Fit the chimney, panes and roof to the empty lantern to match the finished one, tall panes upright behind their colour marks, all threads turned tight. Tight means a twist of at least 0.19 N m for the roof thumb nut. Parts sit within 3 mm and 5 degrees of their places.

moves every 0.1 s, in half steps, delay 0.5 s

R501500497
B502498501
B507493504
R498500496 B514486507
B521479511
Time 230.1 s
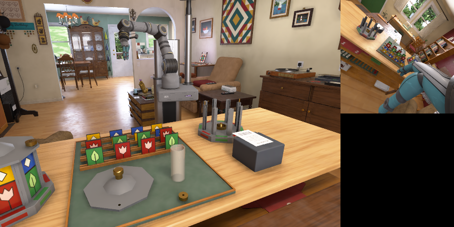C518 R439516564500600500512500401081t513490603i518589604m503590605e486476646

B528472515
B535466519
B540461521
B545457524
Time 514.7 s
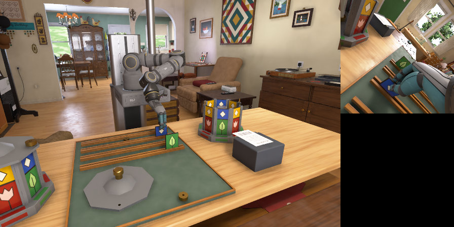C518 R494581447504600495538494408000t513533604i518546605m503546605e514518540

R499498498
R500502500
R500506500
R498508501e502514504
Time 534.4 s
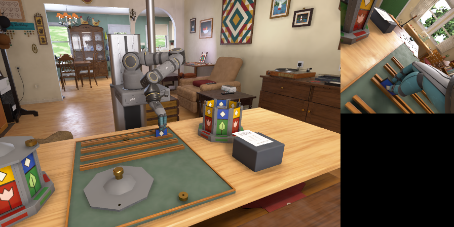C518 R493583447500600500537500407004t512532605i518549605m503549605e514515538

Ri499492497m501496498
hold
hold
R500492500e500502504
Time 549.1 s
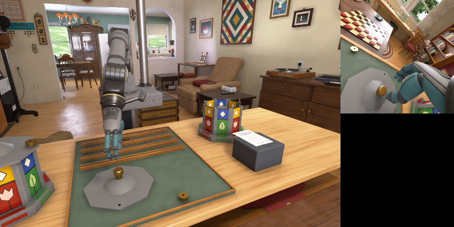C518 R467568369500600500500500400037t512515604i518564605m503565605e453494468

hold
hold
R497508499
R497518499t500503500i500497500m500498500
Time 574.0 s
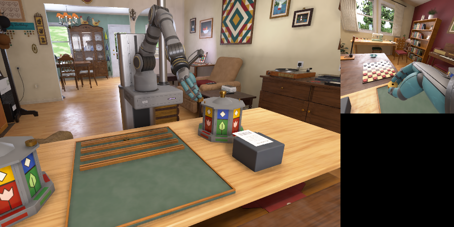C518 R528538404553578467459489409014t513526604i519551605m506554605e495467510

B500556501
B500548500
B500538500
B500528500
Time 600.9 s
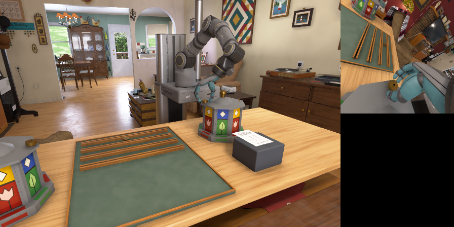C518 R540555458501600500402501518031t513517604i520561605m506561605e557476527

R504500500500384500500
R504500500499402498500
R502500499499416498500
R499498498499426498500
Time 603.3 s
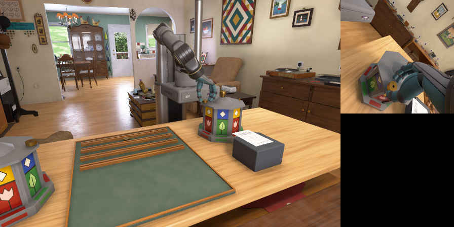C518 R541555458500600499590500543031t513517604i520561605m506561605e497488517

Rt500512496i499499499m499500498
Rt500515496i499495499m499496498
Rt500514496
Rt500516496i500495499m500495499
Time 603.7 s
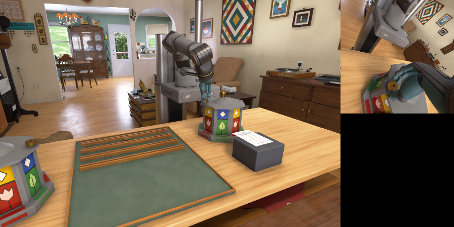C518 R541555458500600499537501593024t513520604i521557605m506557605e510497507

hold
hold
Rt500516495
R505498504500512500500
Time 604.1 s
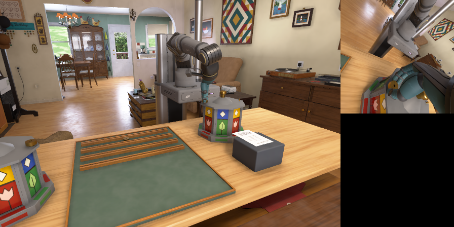C518 R540555458500600500516500599020t514522604i519555604m505555604e514498505

R505498504500534500500
R505498504500566500500
R505498504501600502500
R506498504501626502500
R506498504500642500500e413442567
R506498504502650499500
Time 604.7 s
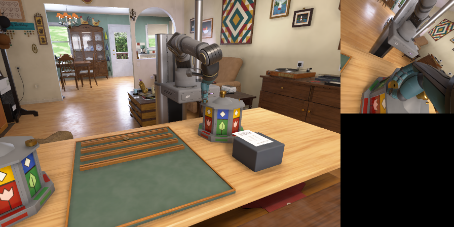C518 R540555458500600500516500599018t514522604i520553604m505553604e514498505

R506498504502652499500
R505498502502654499500
R505498502502654499500t502515495
R505498502501654497500
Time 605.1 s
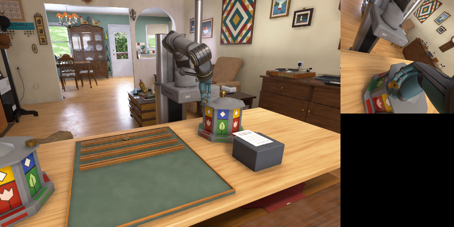C518 R540556458500600499555501584017t514523604i520553604m505553604e507495508

R504500500501654497500
R503500501502654499500
R501504502503654501500t503516495i499498499
R500502500500638500500t503515496
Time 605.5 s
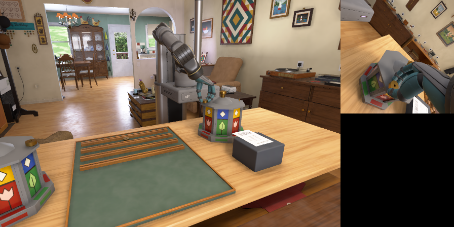C518 R541555458499600500598501522017t513523604i520553604m505553604e495484521

R498500501498610501500t504516496i499496499m500493498
R498498501496584500500
R498498501497566499500
R498498501497558499500m500491497e579488518
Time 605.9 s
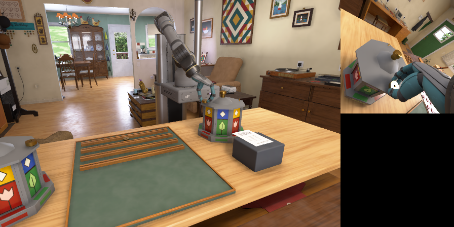C518 R541555458500600501584500446017t513523604i520552604m505553604e499470535

R498500501499556498500
R500500500499556498500
R500498500499558498500e573500512
R498498501498560501500
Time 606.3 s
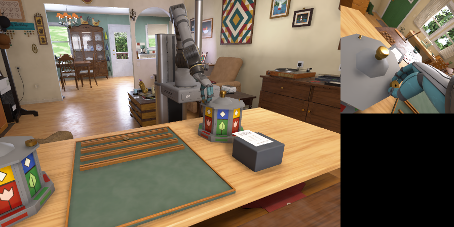C518 R541556458500600501536501407016t514525604i519553604m505555604e518460541

R498498501498562501500e561506509
R498498501498564501500
R498500501498582501500t501512496i499493498
R498500501497608499500
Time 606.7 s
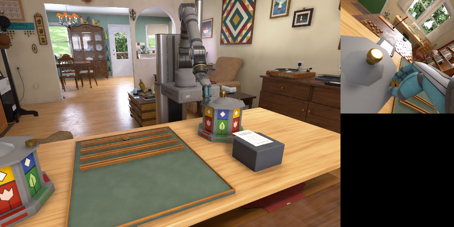C518 R541556458501600501507501400016t514526604i519553605m505555604e529459543

R496500502497632499500
R496498502497646499500
R497498504498650501500
R498500505500650500500
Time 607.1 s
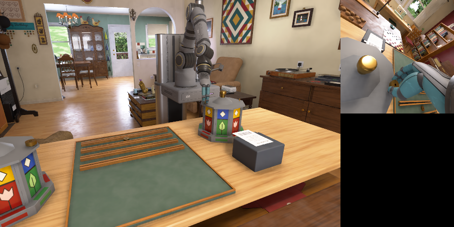C518 R541556458500600501477501403016t515526604i520554605m505555605e539459545

R499500507500650500500
R499500507500650500500
R501500506502650499500t498514496
R501500506502650499500
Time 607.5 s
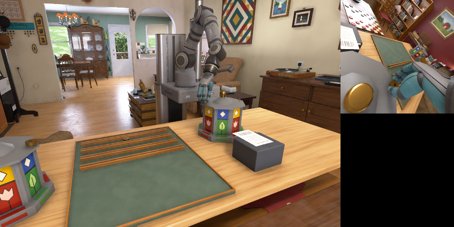C518 R541556458501600500426501433016t516525604i520554605m505554604e551464542

R501500506502650499500
R501500506502648499500t497513496i499495498m500494497
R503500505502634499500t499506499i500498500m500497499
R503500505502612499500t500501500i500501500m500501500
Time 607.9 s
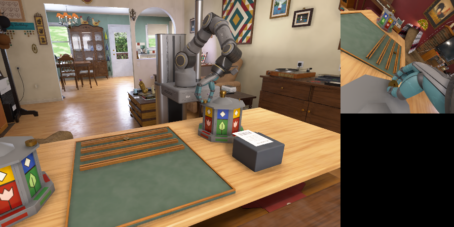C518 R540556458500600499400501506016t517525604i520553605m505553604e560475531

R503498505502576499500t500500499i500502500m500502500
R500500504502544499500t500499499i500502500m500503500
Rt500500499i500502500m500503500
Rt500498500i500504500m500504500
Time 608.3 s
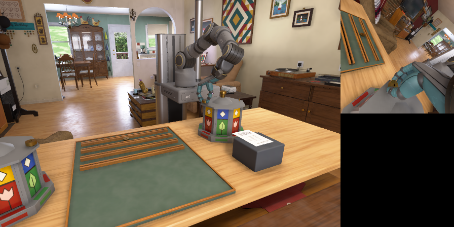C518 R540556458499600498434501575016t517524604i520553604m505553604e558489517

R498498501500488500500
R498498501500464500500
R500498500500428500500
R497498499500394500500
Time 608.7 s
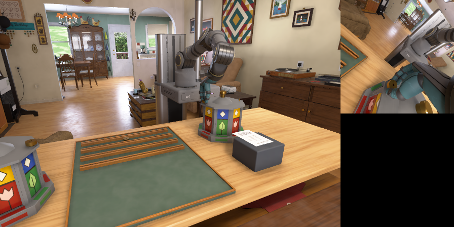C518 R541556459499600500478500597022t517521604i520555605m506555604e552494511

R499498498500370500500
R497498499500356500500
R499498498500352500500t499500500m500501501
R499498498501350502500t498500500i500501500m500502501
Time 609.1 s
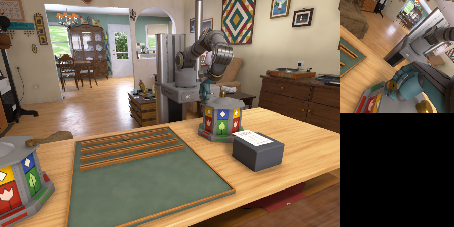C518 R541556459499600500475500597027t517518604i520559605m506558604e552494511

R499498498501348502500t497499500i500502501
R500498500501348502500t497499500
R502498499500348500500m500501500
R503500501500350500500
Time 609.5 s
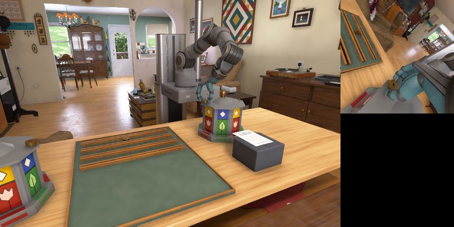C518 R541556459500600499425501567028t517518604i520559605m506558604e559487519

R503500501500350500500t499500500
R504500500500352500500
R504500500500370500500
R504500500499394498500
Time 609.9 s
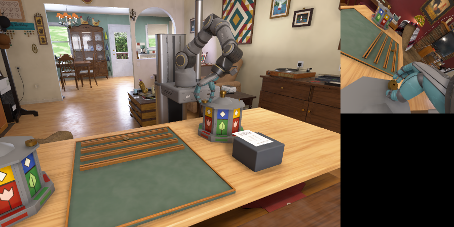C518 R540555458500600500400500494030t514518604i520561605m506560605e560474533

R502500499499418498500
R500498500499432498500
R499498498499438498500
R499498498498440501500
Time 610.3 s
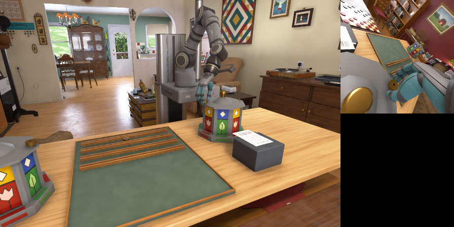C518 R540555458500600500435500424031t513517604i520561606m506561605e550463543

R499498498498444501500
R499498498498446501500e428502492
R499496498500446500500
R499496498500446500500
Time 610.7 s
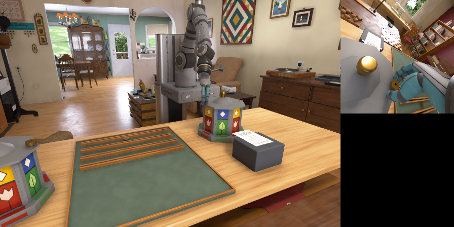C518 R541556459501600501481501402031t513517604i520561606m506561605e538459545

R501496497499440498500e423514486
R501496497499418498500
R503496496499392498500
R500494496498370496500
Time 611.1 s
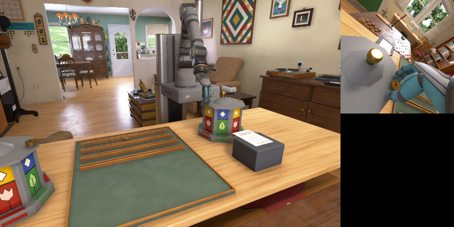C518 R541556459500600501511501401031t513517604i520561606m506561605e528459544

R498494496498356496500
R497496499498352496500
R498500501499350498500
R496502502500350500500
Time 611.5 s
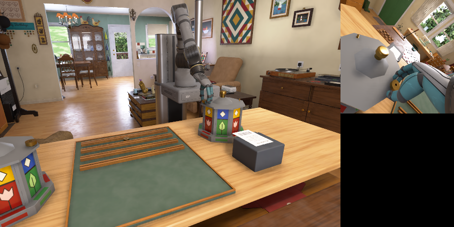C518 R541556459499600502541502409031t513517604i520561606m506561605e516460541

R496502502500352500500
R496502502501352502500
R496502502501352502500
R499502503501350502500
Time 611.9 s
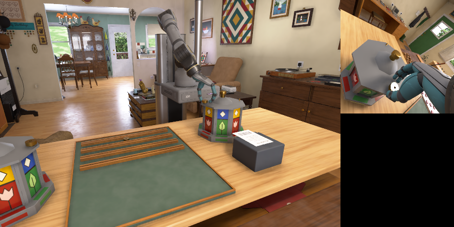C518 R542555458500600501590500457031t513517604i520561606m506561605e500470533

R499502503501354502500t500503500i500496500m500498500
R501500502501372502500t500508500i500494500m500492500
R501500502501398502500t500511500i500494500m500490500
R501498502501434502500t500499500i500494500m500495500
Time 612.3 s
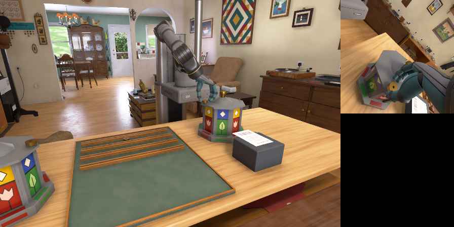C518 R541555458500600500594500534031t513517604i520561606m506561605e498485519

R504498503501464502500i500494499m500495500
Rt499507498i500497499m500500499
Rt499515496i499496498m499497498
Rt500518496i499496499m499496498
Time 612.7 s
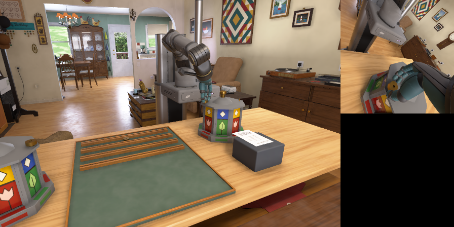C518 R541555459500600499544500590026t513519605i520558606m506559605e509495508

Rt500518495i499495498
Rt500518495i499494498m500495498
hold
R504498503500504500500m500496498
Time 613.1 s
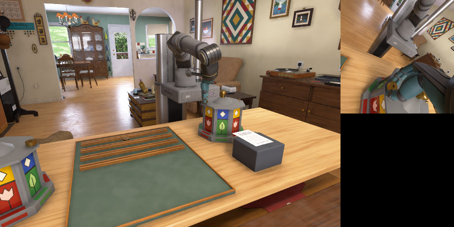C518 R541555459500600500517500598020t514518605i520551605m506551605e514497505

R504498503500522500500
R504498503500546500500
R503498501498584501500
R504498500500614500500
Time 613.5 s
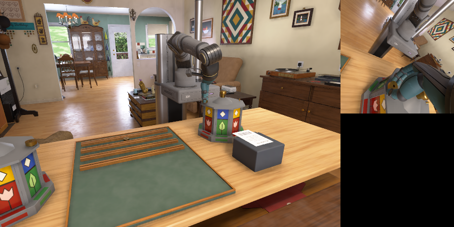C518 R540555459500600500517500599017t514521605i520551605m505551604e514497505

R504498500500638500500
R504498500502648499500t500512497i500497499m500497499
R502498499502650499500
R502498499502652499500
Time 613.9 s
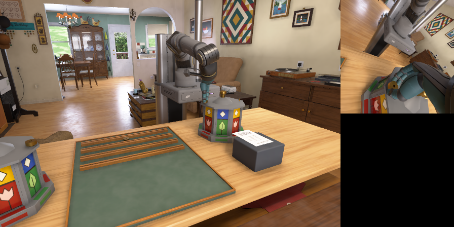C518 R540555459500600500529500596017t514521605i519551604m505551604e513497506

R502498499502652499500t501514497
R502498499500652500500t502512497
R500500500500650500500t503514497i499497499m500496498
R500500500500650500500t503516496i499496499m500495498
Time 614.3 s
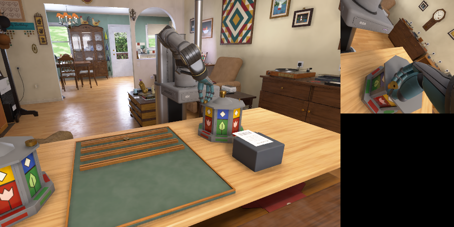C518 R541555458499600500583501555017t513521604i520551605m505552604e503490513

R498500501500644500500t504517495i499495498m500494497
R498502501498638501500
R498500501498618501500t504517495i499494498m499491497
R498500501498594501500t504515496i499493498
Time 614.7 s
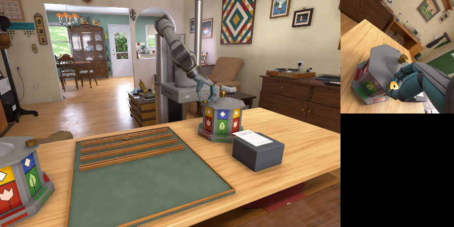C518 R541555458499600501598501479017t512521605i520551604m505552604e498476527

R498498501497572499500
R500500500498558501500
R500500500498552501500e572494513
R501500502500550500500
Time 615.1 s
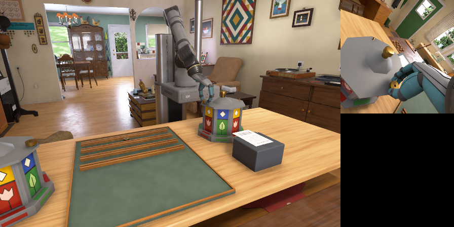C518 R541556458500600502556502417016t512524604i520551604m506554604e509464538

R501500502500554500500
R501500502501558502500i498491497m500490496e574504509
R500500500502562504500
R498498501500564504500
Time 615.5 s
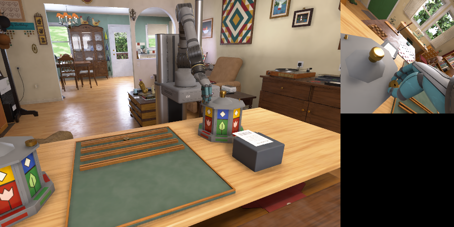C518 R541556458501600501518501402016t514525604i521552605m505554605e524459543

R498498501500574504500
R498498501500598504500
R498498501500622504500
R498498501500638504500
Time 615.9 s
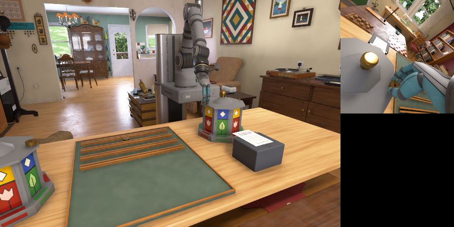C518 R541556458502600501489501401016t514525604i520553605m505554605e534459544

R499498503500646504500
R500500504502650504500t499514496
R502500504501650502500
R503500505501650502500
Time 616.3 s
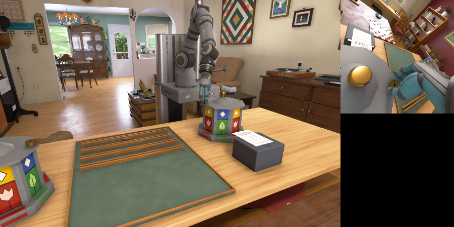C518 R540556458502600500450501414016t515525604i520553605m505553605e545461545

R503500505500650500500
R503500505502650499500t498516495
R503500505502648499500
R505500504502648499500
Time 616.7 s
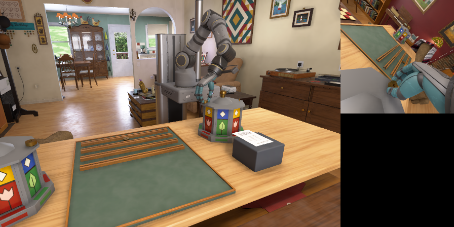C518 R540555458501600499404500473016t516523605i520552605m505552604e558469538

R505500504502640499500t499510497i499495498m500495498
R504500503502620499500t500502500i500499500m500499500
R504500503504592498500t500499500i500501500m500501500
R503500501502556499500t500499500i500502500m500502500
